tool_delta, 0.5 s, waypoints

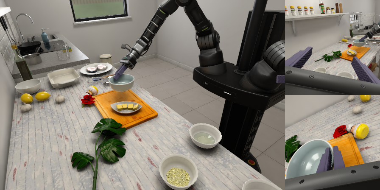R -179 403 914, -63 56 -53, -52 20 83, 9. L 410 224 433, -97 7 23, 23 39 89, 110. Camera 1394, -3 50 86, 100 5 0

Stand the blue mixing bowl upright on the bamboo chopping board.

R457552524498501503492 L500500501500500500500
